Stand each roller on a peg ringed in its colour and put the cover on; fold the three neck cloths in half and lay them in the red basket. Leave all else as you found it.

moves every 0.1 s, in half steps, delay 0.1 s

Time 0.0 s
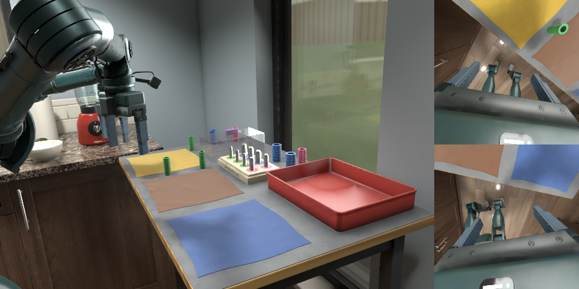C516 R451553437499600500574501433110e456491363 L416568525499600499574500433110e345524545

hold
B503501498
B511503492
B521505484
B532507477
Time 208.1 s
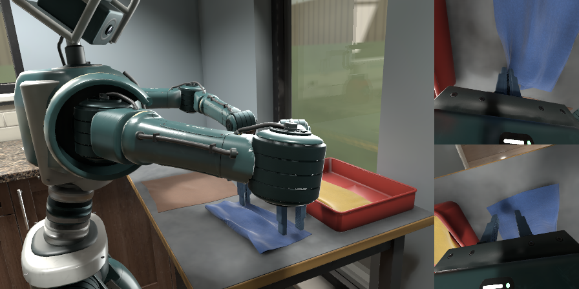C516 R539601421498600499409498459035e524536348 L516602460499600500409499460002e483537525

R500506500
R500506500
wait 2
R500506500500500502495
hold
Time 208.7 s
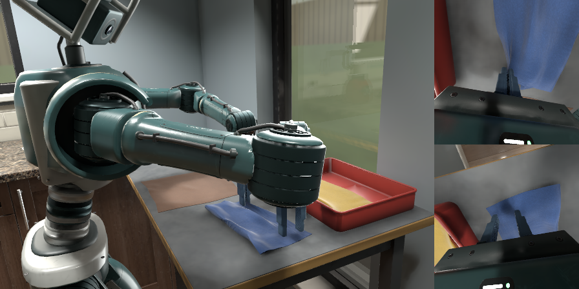C516 R539601421498600499409498459035e524536348 L516602460499600500409499460002e483537525

hold
hold
R500506500498500500495
hold
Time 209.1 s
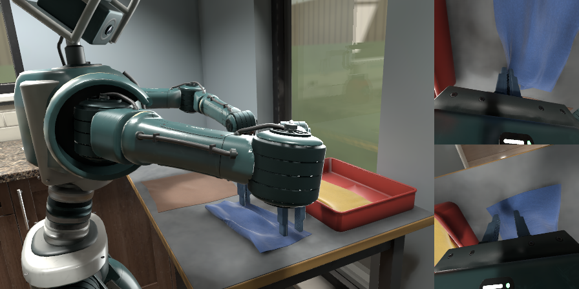C516 R539601421498600499409498459026e524536348 L516602460499600500409499460002e483537525

R500506500500500502497
hold
R500506498500500500497
hold
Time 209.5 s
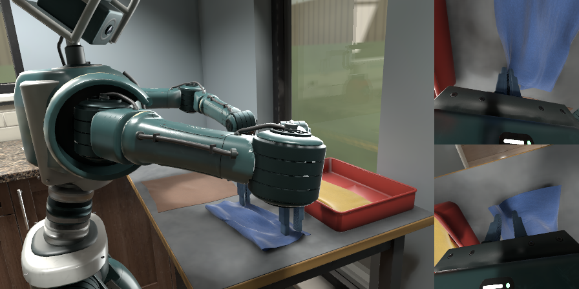C516 R539601421498600499409498459021e524536349 L516602460499600500409499460002e483537525

R500506498500500502497
hold
R500506500498500500497
hold
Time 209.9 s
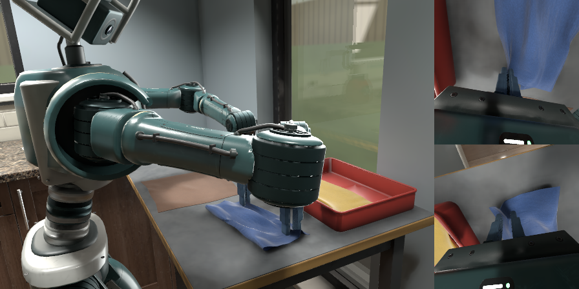C516 R539601421498600500409498459016e524536348 L516602460499600500409499460002e483537525

hold
hold
R500506498500500502496
hold
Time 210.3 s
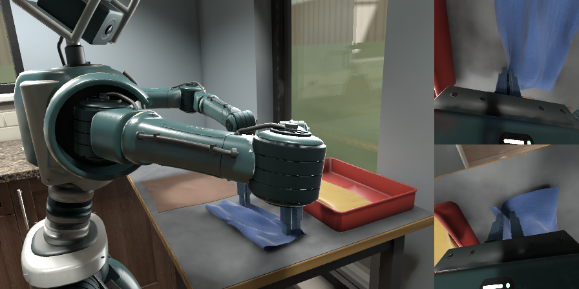C516 R539601421498600499409498459012e524536349 L516602460499600500409499460002e483537525

hold
hold
R500506500500502500494
R500506500500502500494
R498506498500500502500
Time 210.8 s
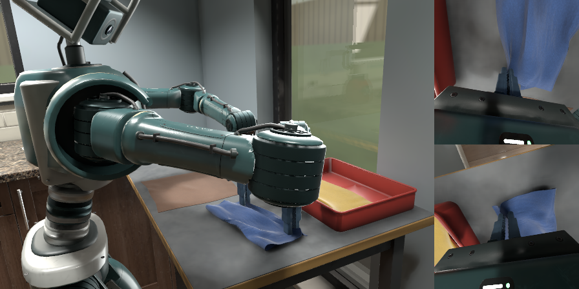C516 R539601421498600499409498459004e524536349 L516602460499600500409499460002e483537525

R498506498500500502495
hold
hold
hold
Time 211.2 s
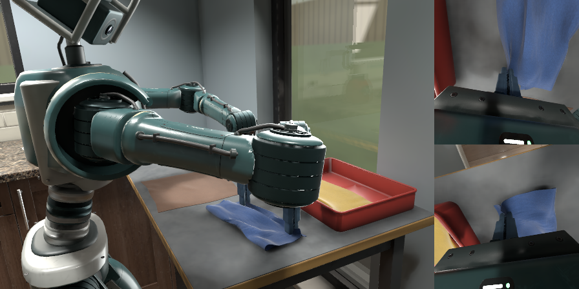C516 R539601421498600500409498459002e524536348 L516602460499600500409499460002e483537525

hold
R498502498 L504502504
R498496498 L504496504
R500484500 L504484504e502482500
R500470500 L500470502
R498458498500500498500 L500456500
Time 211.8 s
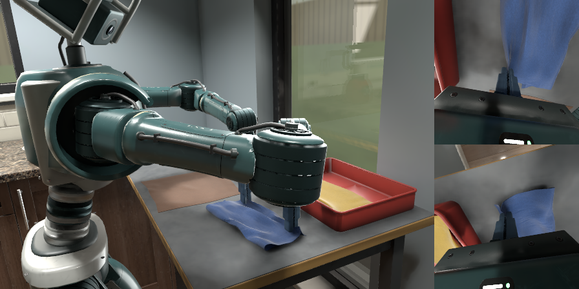C516 R539599421498600499409498459002e524536348 L517599461500600500409500459002e483535526

R498450498 L502448502502500498500
R498440498502500498500 L503442506
R498436498502500496500e497470492 L503438506502500498500
R498436498502500496500 L505436506
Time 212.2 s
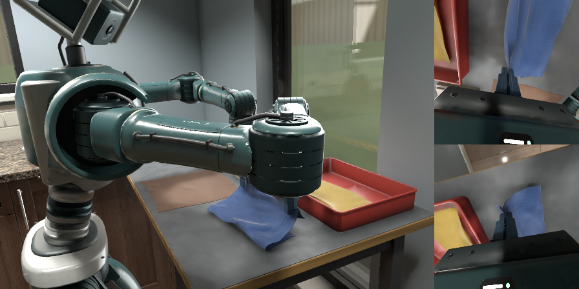C516 R539587420500600500409500459002e523532347 L518587461501600501409502460002e482529527

R498436498502500496500 L505436506502500498500
R500436498502500496500 L505438506502500496500
R502436500502500496500 L506436503502500496500
R504436502503500494500 L506436503502500496500
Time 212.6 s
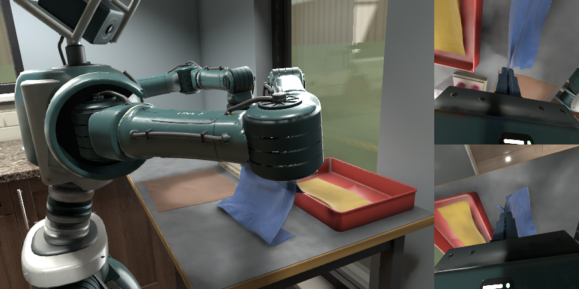C516 R539573420503600502409504459002e523526346 L519573462504600502409504460002e482522527

R506436501 L508436503504500496500
R508436503502500496500 L508436503503500494500e495456492
R510436505501498494500 L508436503503500494500
R510438505503498492500 L508438505503500494500
